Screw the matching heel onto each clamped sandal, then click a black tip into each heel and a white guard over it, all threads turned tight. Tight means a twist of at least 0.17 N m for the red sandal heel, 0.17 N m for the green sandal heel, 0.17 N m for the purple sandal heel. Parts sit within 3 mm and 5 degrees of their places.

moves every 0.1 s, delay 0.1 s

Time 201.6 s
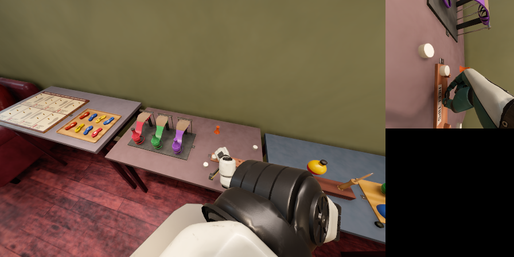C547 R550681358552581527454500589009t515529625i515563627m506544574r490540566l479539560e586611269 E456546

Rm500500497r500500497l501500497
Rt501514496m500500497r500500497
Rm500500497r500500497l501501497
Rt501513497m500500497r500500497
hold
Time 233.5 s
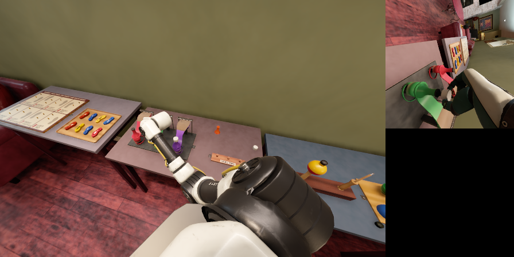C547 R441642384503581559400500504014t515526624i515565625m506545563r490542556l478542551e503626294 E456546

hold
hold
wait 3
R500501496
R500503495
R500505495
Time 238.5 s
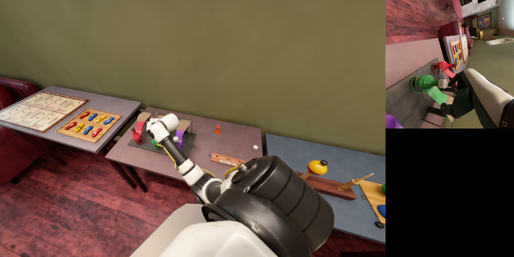C547 R452639382505581559400500509029t515517624i518579626m506543574r490540566l479539559e513629293 E456546

R564485498501515498500i498498499
R570499499501517499500
R571511500501519499500
R569515500501520499500i499499500
R568518500501521498500
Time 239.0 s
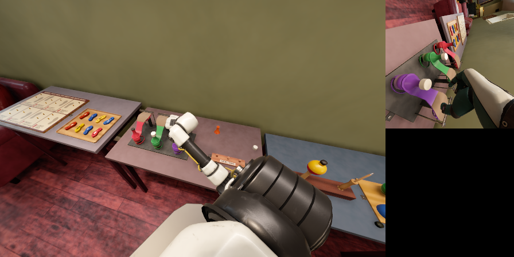C547 R484639382522580556407501536028t515517624i515577625m506543574r490540566l479539559e543629292 E456546

R566519500501521498500
R566520500501522498500
R566521500501522498500
R567522501501523498500
R567522501501524499500
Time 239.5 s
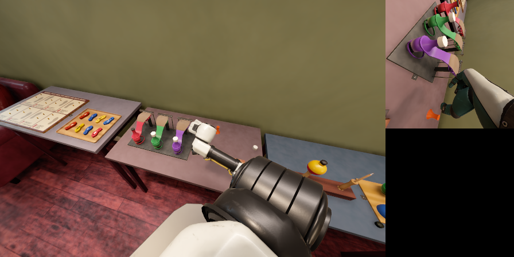C547 R514648381541578547423502563028t515517624i515576625m506543574r490540566l479539559e569619291 E456546

R566522502502524499500
R566522502502523498500
R567522502501523498500
R567521501501523498500
R566521502501522499500
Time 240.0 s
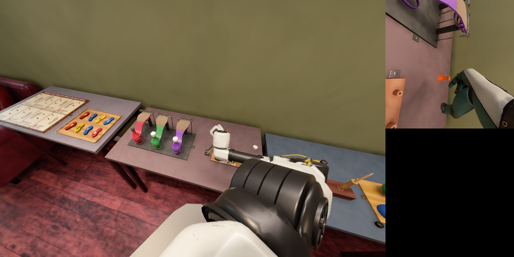C547 R547659381557577529452502588028t515517624i515576625m506543574r490540566l479539559e588601293 E456546

R568522502501522499500
R567521502501521499500
R568520501501520498500
R567520501501518498500
R566519501501516498500
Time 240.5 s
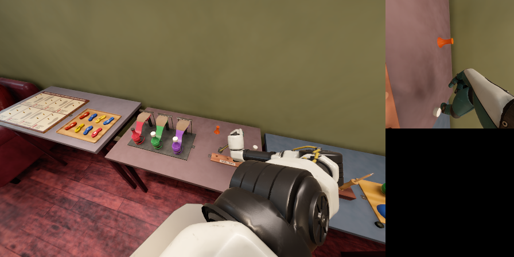C547 R583671381566575507487501599028t515517624i515576625m506543574r490540566l479539559e593591295 E456546

R558516501501513499500
R549513500501510499500
R534509500501507499500
R522506499
R509501500500502500500
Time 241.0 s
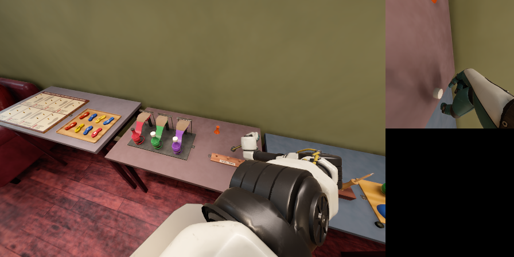C547 R605678380567574498503500600028t515517624i515576625m506543574r490540566l479539559e592593294 E456546

hold
hold
hold
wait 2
R498498501
R497498501
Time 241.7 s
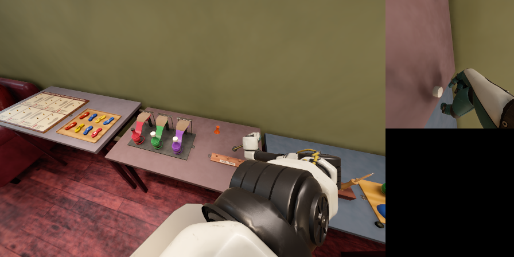C547 R606678380567574497504500600028t515517624i515576625m506543574r490540566l479539559e592593294 E456546

hold
hold
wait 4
R499501500
R499505500
R499510500
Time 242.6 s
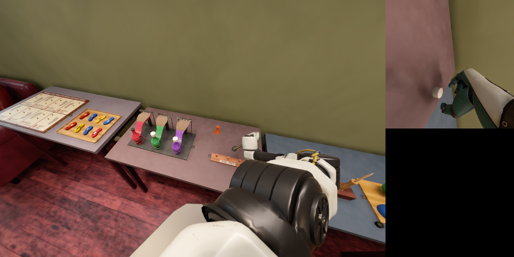C547 R606678381567574497504500600028t515517624i515576625m506543574r490540566l479539559e592594294 E456546

R499513500
R499513500
R499510500
R499504500
hold
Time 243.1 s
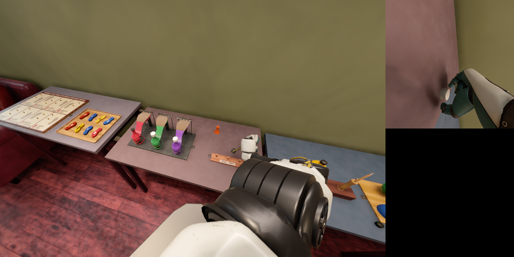C547 R606685381567574497504500600028t515517624i515576625m506543574r490540566l479539559e586603292 E456546

R499498500
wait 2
Rt500505500i500495500
hold
Ri500495500
Rt500504500i500495500
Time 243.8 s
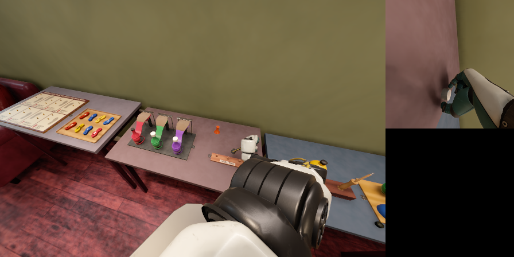C547 R606685381567574497504500600023t515520624i515573625m506543574r490540566l479539559e586603292 E456546

Ri500495500
Rt500504500i500495500
Rt500504500i500495500
Rt499504500i500495500
Rt500502499i501497499
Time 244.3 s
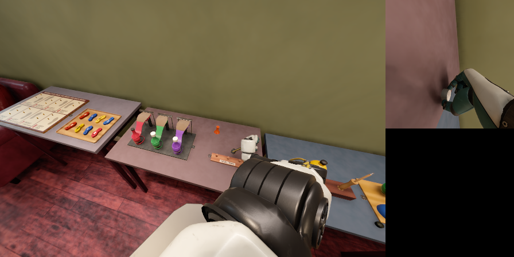C547 R606685381567574497504500600015t515525624i515567626m506543574r490540566l479539559e586603292 E456546

Rt500507498i501492497m500500498r500500498l500501499
Rt501513497i502487496m500500497r500500497l501500497
Rt501514496i501487496m500500497l501500497
Rm500500497r500500497l501500497
Rm500500497r500500497
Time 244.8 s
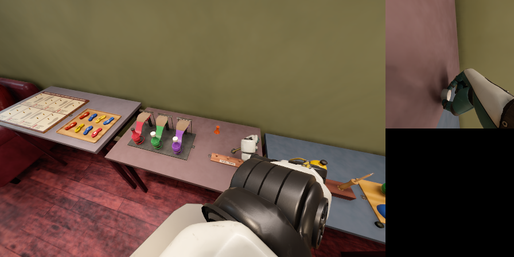C547 R606685381567574497504500600013t515526624i515565625m506544572r490540563l479539557e586603292 E456546

Rm500500497l500500498
Rm500500497r500500497l500500498
hold
Rm500500497r500501497l500501498
R499494500
R499488500m500500497r500501498l500501498
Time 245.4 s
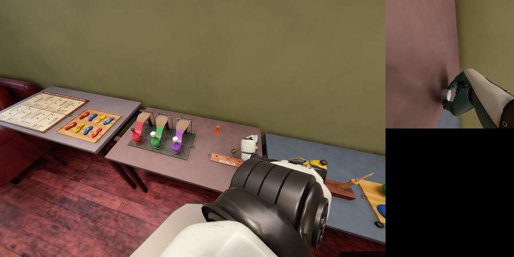C547 R606685381567574497504500600013t515526624i515565625m507544567r490540559l479540553e586603292 E456546

R491478500500498500500
R476471500500495500500
R457466501500491500500t501513497m500501499r499501499l500501499
R442466501500488500500
R433467501500486499500
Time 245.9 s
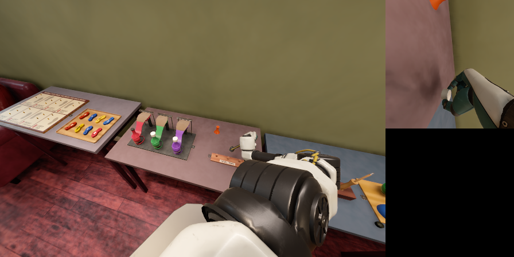C547 R595674382567575503496500600013t515526624i515565625m507544563r490542556l478541551e593589296 E456546

R428469501500484499500
R427471501500483500500
R427474501499482500500
R427475502500481500500
R427476501500480500500
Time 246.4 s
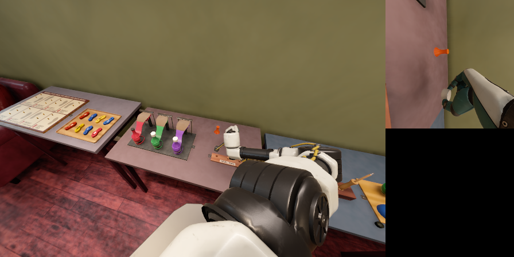C547 R566662383564574519472500596013t515526624i515565625m507545563r490542556l478542551e592591297 E456546

R426476501500479500500
R426477501500479500500
R426478502500478500500
R427479502500478500500
R427479502500477500500
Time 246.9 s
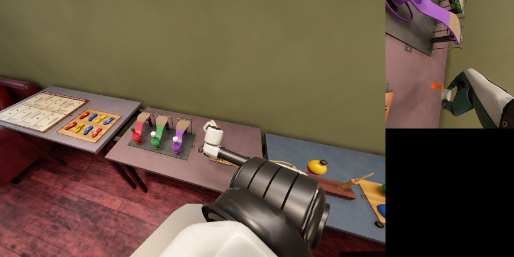C547 R531651385555574539442500581013t515526624i515565625m507545563r490542556l478542551e576613292 E456546

R427480502500477500500
R426480502500477500500
R427481501500477500500
R427482501500477500500
R427482502500477500500
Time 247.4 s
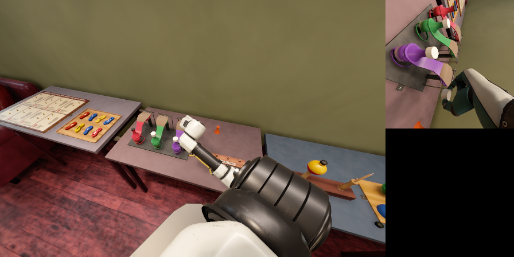C547 R496642388537574556416500555013t515526624i515565625m507545563r490542556l478542551e546629291 E456546

R428483502500478500500
R427484502500479501500
R427486502500479501500
R426487502500480500500
R427489502500480500500
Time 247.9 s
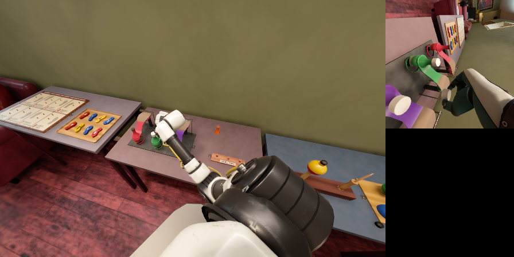C547 R460635390515574565402500522013t515526624i515565625m507545563r490542556l478542551e515629295 E456546

R426491502500481500500
R426495502500482501500
R427500502500484501500
R433509502500486501500
R445518501500488500500
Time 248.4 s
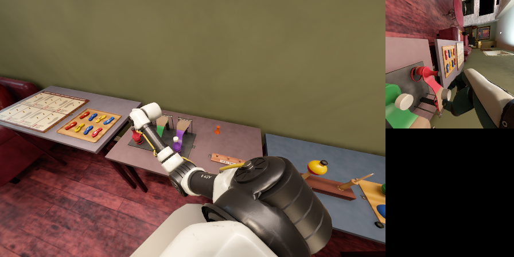C547 R421632392493575566401500489013t515526624i515565625m507545563r490542556l478542551e487614302 E456546

R463524500500491500500
R481522500500494500500
R495515499
R500507499500499501500
hold
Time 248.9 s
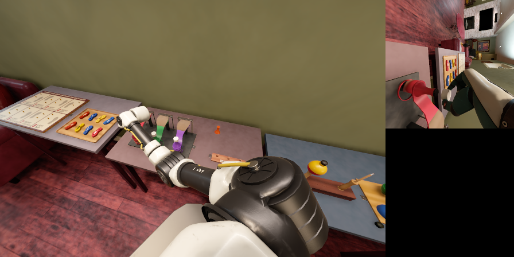C547 R407641393486575565402501478013t515526624i515565625m507545563r490542556l478542551e483609305 E456546

hold
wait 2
R501498499
R502498498
hold
hold
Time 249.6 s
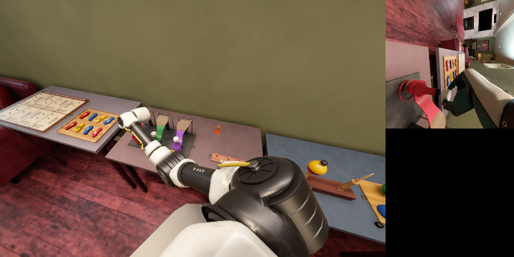C547 R407642393485575565402500478013t515526624i515565625m507545563r490542556l478542551e483609305 E456546

hold
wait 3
R500501498
R500503497
R500506497
R500505498
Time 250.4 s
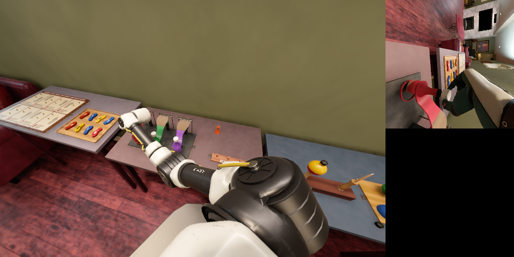C547 R407643393485575565402500478013t515526624i515565625m507545563r490542556l478542551e483610304 E456546

R500506498
R500505498
R500505498
R500504499
hold
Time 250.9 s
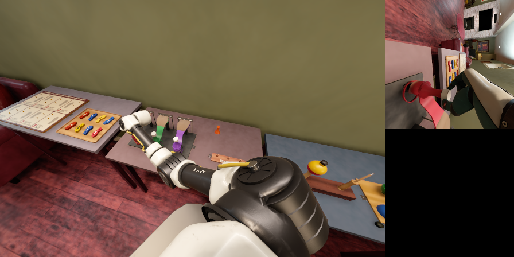C547 R407647393485575565402500478013t515526624i515565625m507545563r490542556l478542551e483610304 E456546

hold
R500498498
hold
hold
hold
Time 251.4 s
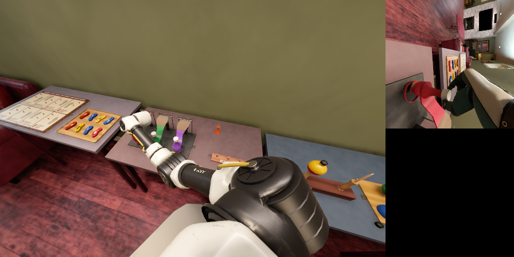C547 R407647393485575565402500478013t515526624i515565625m507545563r490542556l478542551e483610304 E456546

R500502499t502510498i502490498r500501500
R500504499t500503499i500497499
R500504499t500499500i500501500r500499500
Rt500497500i500503500r500499500
Rt500495500i500505500
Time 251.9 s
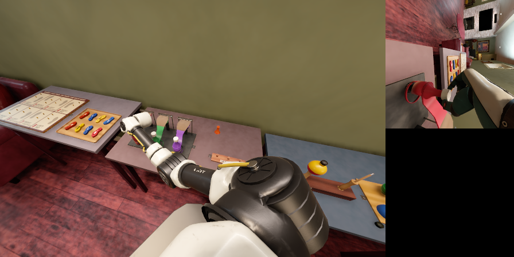C547 R407649393485575565402500478016t515524624i515567625m507545563r490542556l478542551e483610304 E456546

R501498498t500491500i500510500m500499505r500500503l500499504
Rt500494500i500508500m500498507r500499503l500499503
R501497498m500498507r500499507l501498505
R500492499m500500506l501500503
R502486500l500501503
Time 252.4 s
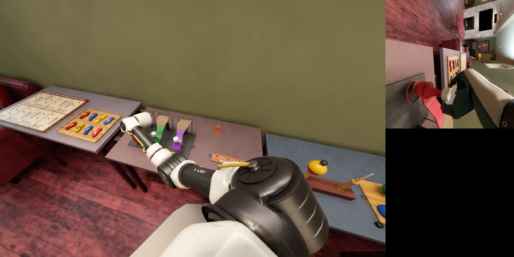C547 R408649393485575565402500478027t515517624i515576625m507542570r490540562l478540555e483610304 E456546

R508485501m500501503r500500502l500500502
R514488502r500500502l500500502
R518494503r500500502
R517497504l501500501
R511503502
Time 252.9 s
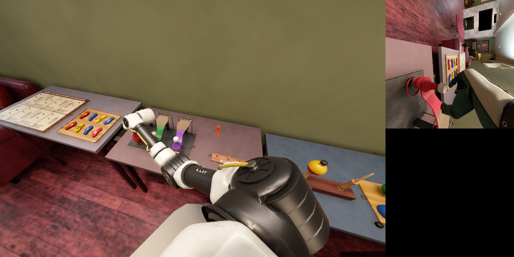C547 R413644394485575565402500478028t515517624i515576625m507544574r490540566l478540558e486612305 E456546

R504505500
R500508498l500499501
R500510498
R501514498t500500501
R501517499
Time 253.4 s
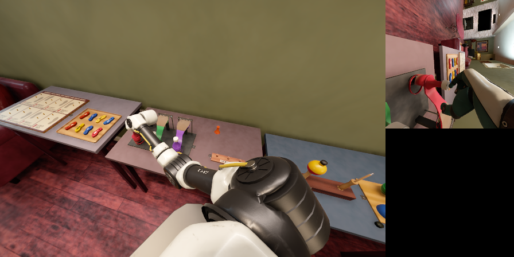C547 R414646395484574566402499478027t515517624i514575625m507544574r490540566l478539560e488613305 E456546

R501519499
R501520499i502501501
R501520498i502502502
Ri503502502
hold
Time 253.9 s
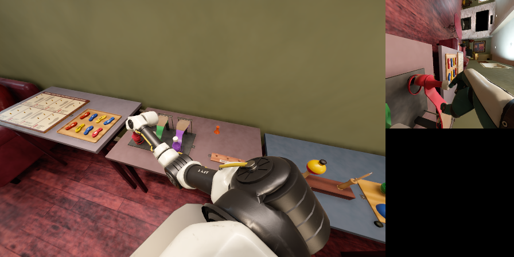C547 R413647396482572567403497478028t515517625i514575625m507544574r490540566l478539560e488614306 E456546

R500520499
hold
Ri504503501
R501516499t500492500i505512501
R501510499i505514501
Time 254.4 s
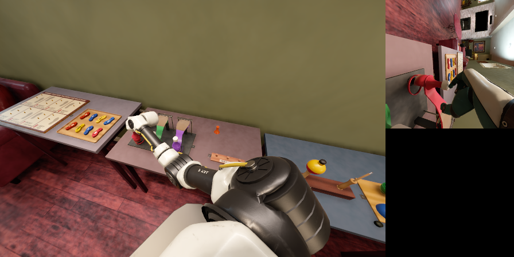C547 R413647396482572567403496478027t515517625i514575625m507543574r490540566l478539560e488614307 E456546

R500497499i506515501
R498478498i506515501
R498460492i505513500
R501443484i499501500
R506443475i496494500
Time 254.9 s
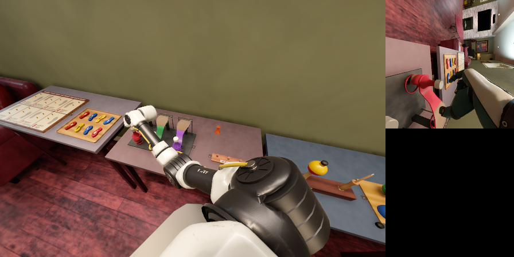C547 R415635392485575565402500478044t515509625i519592626m507544574r490540566l478539560e488613303 E456546

R508447472i496492500
R506458476i498495499
R504471484
R501483491
R500492495
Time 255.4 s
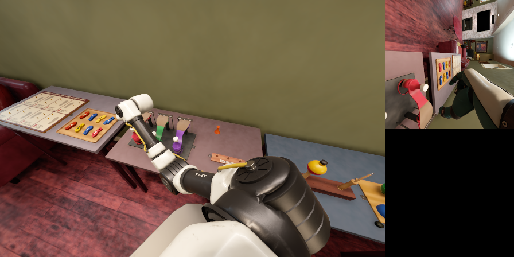C547 R417618384485575565402500478040t515509625i515584625m507544574r490540566l478539560e485614301 E456546

hold
hold
hold
hold
hold
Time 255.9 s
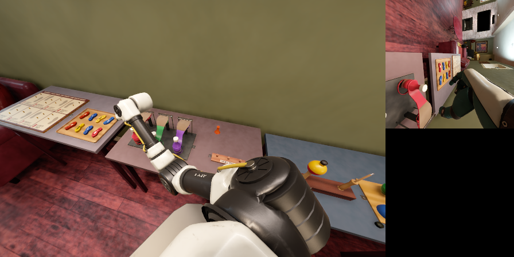C547 R417617383485575565402500478040t515509625i515584625m507544574r490540566l478539560e485614300 E456546

hold
hold
hold
hold
hold
